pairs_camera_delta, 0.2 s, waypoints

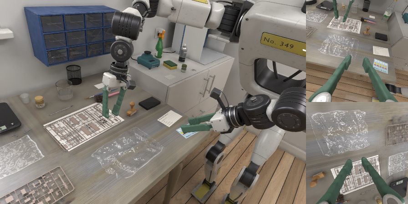R -167 42 782, -25 89 37, -64 14 -76, 30. L 132 85 723, -66 23 71, 62 -37 69, 38. Camera 630, 12 -83 -55

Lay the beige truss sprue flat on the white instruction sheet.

R: position x=+4 y=-40 z=+32 rotation rx=-0.5 ry=+0.1 rz=-0.3 grip=+6 | L: position x=+1 y=+0 z=+0 rotation rx=+0.1 ry=+0.4 rz=-0.1
